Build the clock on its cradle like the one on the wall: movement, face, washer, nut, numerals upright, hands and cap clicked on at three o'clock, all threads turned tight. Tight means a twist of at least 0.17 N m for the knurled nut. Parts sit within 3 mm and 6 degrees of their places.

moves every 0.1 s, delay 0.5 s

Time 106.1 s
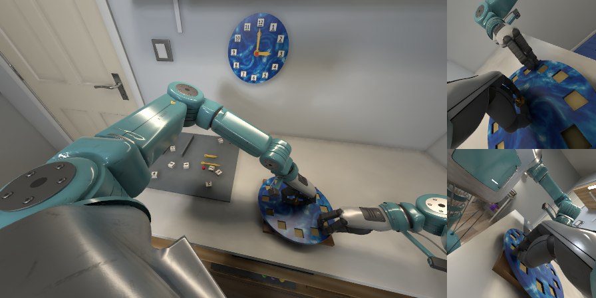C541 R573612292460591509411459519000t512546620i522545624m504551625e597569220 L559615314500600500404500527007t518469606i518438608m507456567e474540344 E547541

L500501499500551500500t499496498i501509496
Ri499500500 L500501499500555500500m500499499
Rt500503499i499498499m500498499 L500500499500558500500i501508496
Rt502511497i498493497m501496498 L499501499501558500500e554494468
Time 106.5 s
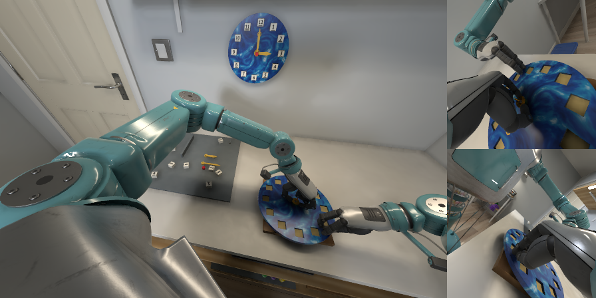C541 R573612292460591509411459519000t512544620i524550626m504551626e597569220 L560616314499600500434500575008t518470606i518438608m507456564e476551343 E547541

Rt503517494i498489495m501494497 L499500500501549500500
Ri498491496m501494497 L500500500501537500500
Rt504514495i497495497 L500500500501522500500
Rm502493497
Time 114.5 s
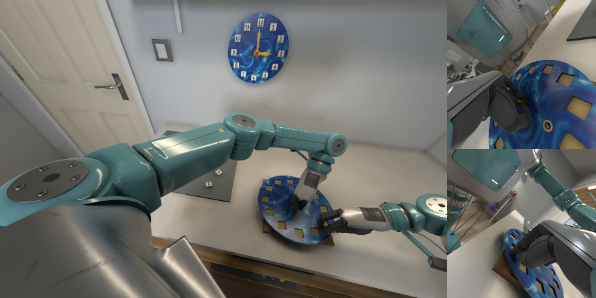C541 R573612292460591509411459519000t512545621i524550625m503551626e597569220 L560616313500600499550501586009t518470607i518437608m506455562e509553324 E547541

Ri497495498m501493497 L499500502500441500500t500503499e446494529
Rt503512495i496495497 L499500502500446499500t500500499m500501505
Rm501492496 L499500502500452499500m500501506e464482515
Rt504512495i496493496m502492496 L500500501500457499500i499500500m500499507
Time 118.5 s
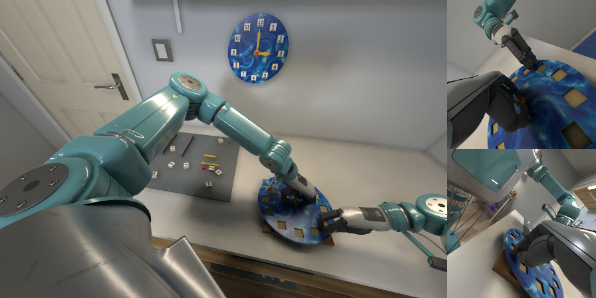C541 R573612292460591509411459519000t512546621i523547625m504551626e597569220 L559616315500600500405500532008t518469606i518437608m507456567e476534344 E547541

L500500500500548500500m500499499
L500500499500553500500
L499500499500557499500
L499501499500559500500e553499469
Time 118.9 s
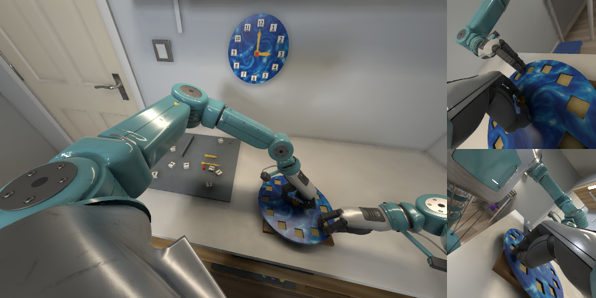C541 R573613292460591509411459519000t512545620i523546624m503551626e597569220 L560616314499600500423499564008t518469606i518437608m507456564e476547344 E547541

L499500499501555500500
Rt499496501 L499500500501543500500e538492473
L499500500501529501500
L499500501501514501500
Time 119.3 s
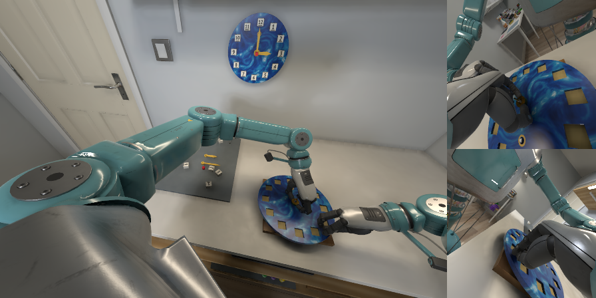C541 R573612292460591508411459519000t512545620i523546624m503551625e597569220 L560616314500600500488500599008t518469606i518437608m507455563e491555336 E547541

L499500501
hold
Rt501498501i501504501m501499500 L499500501502500500500
Rt502506498i500498499m501496498
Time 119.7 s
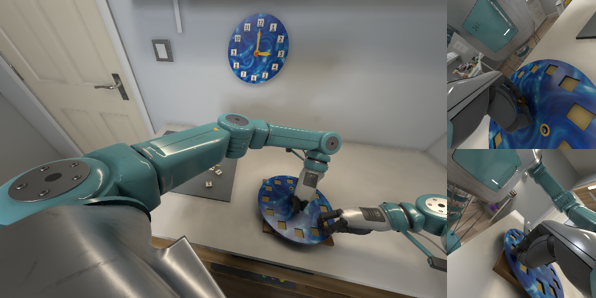C541 R573612292460591508411459519000t511545620i523546624m503551625e597569220 L560616313500600499550501587008t518470606i518438608m507455563e508553325 E547541

Rt503514495i499493497m501493497
Rt504515494i498493496
Rt504514495m501493497
L499500501501499500500t500497499i501505498
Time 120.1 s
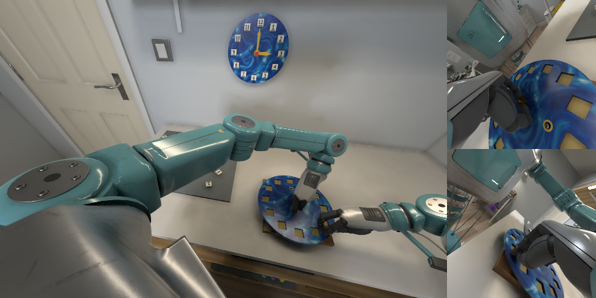C541 R573612292460591508411459519000t512545620i523546624m503551625e597569220 L559616313500600499553501585008t518470606i518438608m507455563e509553324 E547541

Rt504513495 L499500501501497500500t500499500i500501500
Rm502492496 L499500501501493500500t500501500i500499500
Rt503511496i497496498m502493497 L499501502501487500500t500501500i500498500
Rt502503499i498500500m502495498 L500501502501478500500t500502499i500498499
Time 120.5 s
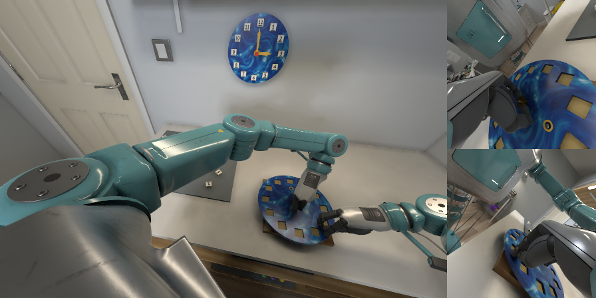C541 R573612292460591508411459519000t512548620i523542623m502551625e597569220 L559616313500600499553501585008t518470607i518438608m507455563e509553324 E547541

Rt500495502i498504502m501498500 L500501502501461500500t500503500i500498500e466500526
Rt500493502i499504502 L500501502501448500500t500504499i500496499
Ri500503501 L499500502500442500500t500504500i500497500
Rt500494501m500498499 L500500502500443499500t500501500e448494526
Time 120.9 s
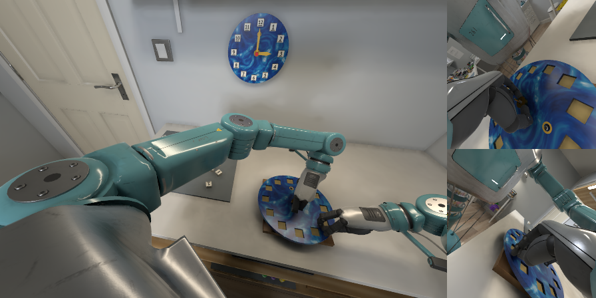C541 R573612292460591509411459519000t514550620i524543623m503551625e597569220 L559616313500600499544501590010t518471607i518436608m507455563e506553326 E547541

Ri501503501 L500499501500449499500m500501504
Rt499495501i501503501m500499500 L500499501500454499500m500500506e469480513
Rt499495501m500499500 L499500501500459500500t499499500m500500506
Ri502503501 L499500500499466500500m500500506
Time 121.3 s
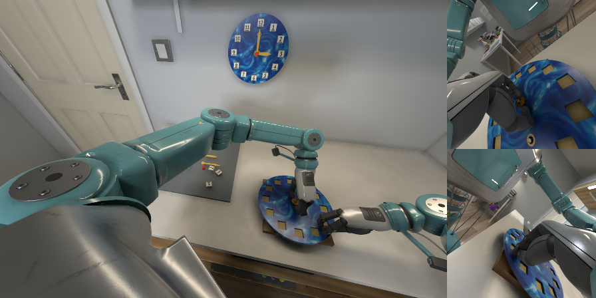C541 R573613292460591509411459519000t513548621i522547624m504551626e597569220 L560616314499600500477499597016t518475606i518433608m507455563e489554338 E547541

Rt499494501i502504501 L500500500499470499500m500501505e494479503
Rm500499500 L500500500500471499500m500501504
L499500500499469500500
L499500500499467500500
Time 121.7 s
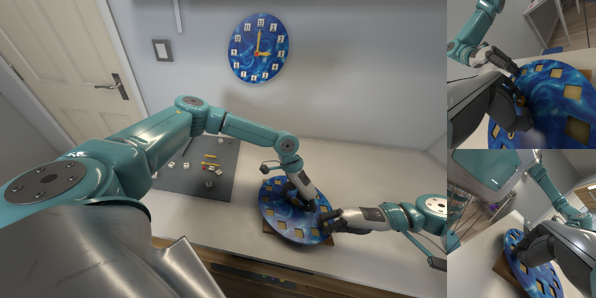C541 R573613292460591509411459519000t513547620i523547624m504551626e597569220 L559616315499600501420499560016t518475607i518432608m507456568e475547344 E547541

Rt500501500i499497499m500498499 L500500501500465500500m500500501
Rt501510497i498492497m500495498 L501500501500461500500e508515497
Rt502517494i497487495m501493496 L501500501500453500500i499500500
Rt503516494i497489495 L501500500500446500500e531517489
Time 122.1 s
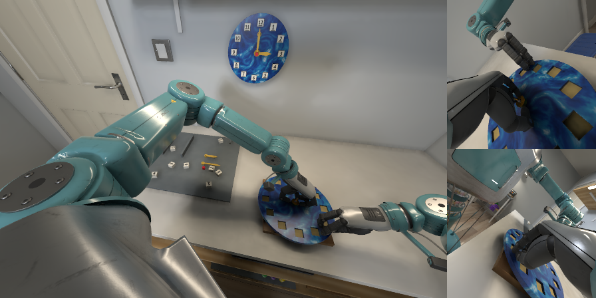C541 R573612292460591509411459519000t513544620i525550625m503551625e597569220 L559616314500600500402500520015t517475607i518432608m507457573e473541345 E547541

Rt503513495 L500500500501442500500
Ri496495497 L500500500501445500500e542516480
L499501499501457500500
Rt503511495m501492496 L499501499500471501500
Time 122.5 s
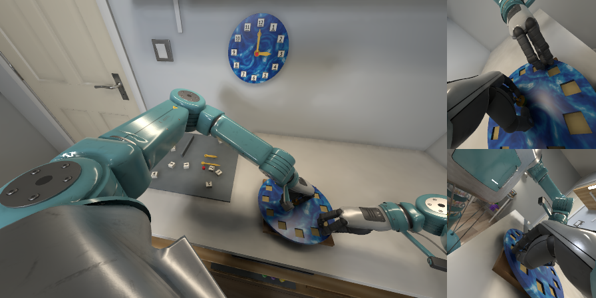C541 R573613292460591509411459519000t513547620i525546624m503551625e597569220 L559616315499600499407499462015t517474607i517432608m507457574e476548343 E547541

Ri497493497 L500501500500486501500
Rt503507497i498495498m501493497
Rt501499501i499500501m501496499
Rt500494503i499504502m501498500
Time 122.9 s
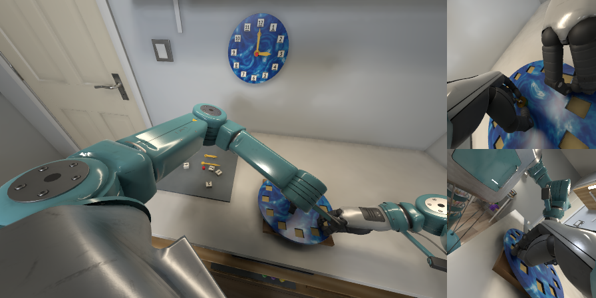C541 R573613292460591509411459519000t514550620i523544623m503552625e597569221 L559616314501600500459500409015t517474607i517432608m507457574e491554336 E547541

Rt500494502 L500500500500501500500t501496500i501504500
Ri500502501 L500500500500503500500t501495500i501505500
Ri501502501 L500500500500507500500i501505500
Rt500495501m500498500 L500500500500513500500i500505500
Rm500499500 L500500501500522500500t500502499i500501499e485490510
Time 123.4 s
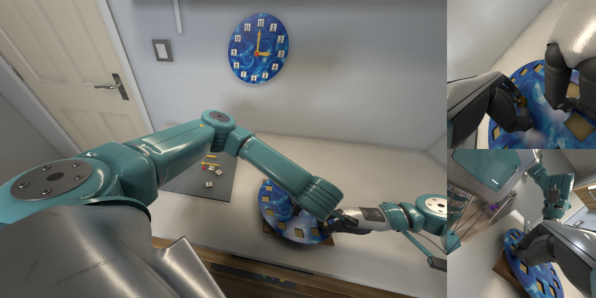C541 R573613292460591509411459519000t513548621i523547624m504552625e597569220 L559616314500600500471500404015t517474607i517432608m507457574e494556335 E547541

Rt500495501i501502501 L501501501500538500500t500499498i501503498m500500498
Rm500499500 L501501501499551500500t499496497i501505496m500500497e461484519
Ri502503501 L500500500499557500500t500495498i501506497
Rt499495501 L500500500499556500500t500494498i501507497m500500497e467482512
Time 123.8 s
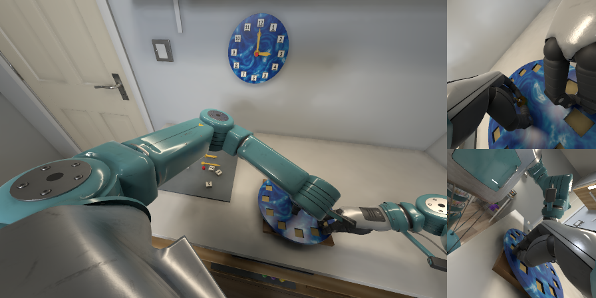C541 R573613292460591509411459519000t512547621i523548625m504552626e597569220 L559616314500600500461500408009t518471607i518436609m507457574e492555336 E547541

Ri501503501 L500500500499548500500i501507498m500500497e481477507
L500500499499540499500m500500497e494474503
Rt500503499i499497499m500498499 L500500499499536500500t500496499m500500497
Rt502511496i498491496m500495497 L500500500499532500500m500500497
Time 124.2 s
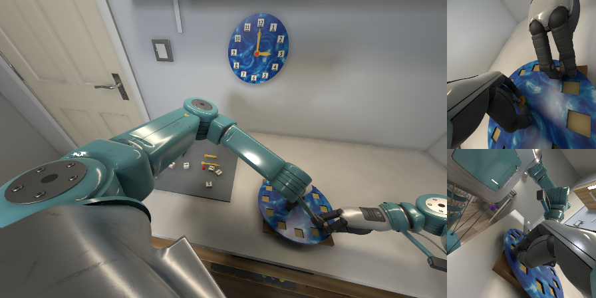C541 R573612292460591509411459519000t512546620i523548625m504551626e597569220 L559616315499600500412499453008t518470606i518437607m507457572e478549343 E547541

Rt503516494i497487494m501493496 L500500500500529500500m500500497
L500500500500527500500e499517500
Ri496493497 L500500500499527500500m500500497e497533500
Rt503512495m501492496 L500500500499533500500e502542497
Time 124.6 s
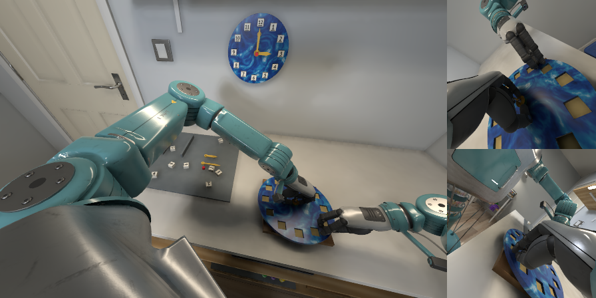C541 R573612292460591509411459519000t513545620i524549625m503551626e597569220 L559616314499600500402499521008t517469606i518436608m507457568e474538344 E547541

L500501499500542500500
Rt503512496i496494497 L499501499500549500500m500499499
Rt502510496i496495497m501492497 L499500499500554500500
Rt501503499i497499499m501495498 L499501499500557500500
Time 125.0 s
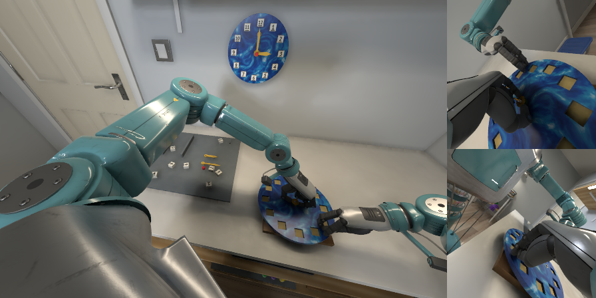C541 R573613292460591509411459519000t514549620i524544623m504552625e597569220 L560616315500600500416500554008t518470606i518437608m507457565e475543344 E547541

Rt501495501i499503501m501498499 L499501499500559500500
Rt500494502i500503502m500498500 L499500500500554500500e550494468
Rt500494501 L499500500501541500500
Ri501502501 L499500500501527500500
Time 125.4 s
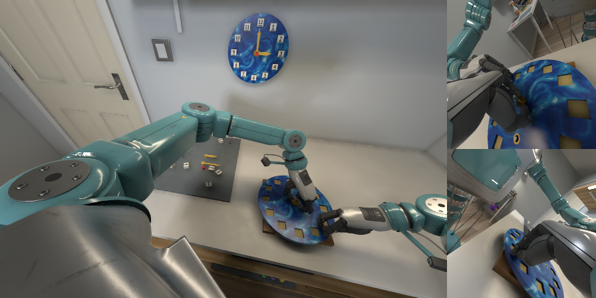C541 R573612292460591509411459519000t514550620i523545624m503552625e597569220 L560616314500600500469500595008t517470606i518437608m507456563e486554339 E547541

Ri501502501 L499500501501513501500
L499500501501504501500
Rt500496501i501503501m500499500
Rt500495501
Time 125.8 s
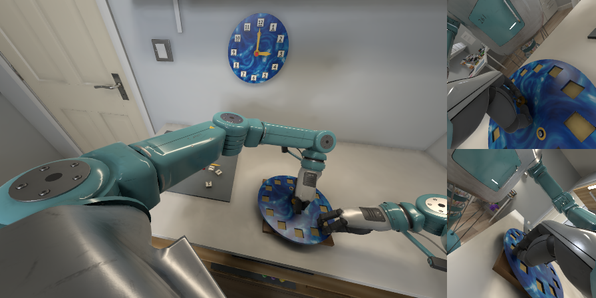C541 R573612292460591509411459519000t512548621i522547625m503552626e597569220 L559616314501600499543500590008t517470606i518437608m507456563e506553327 E547541

Ri501504501
hold
Rt500496501i502504501
Rt500496501i502505502
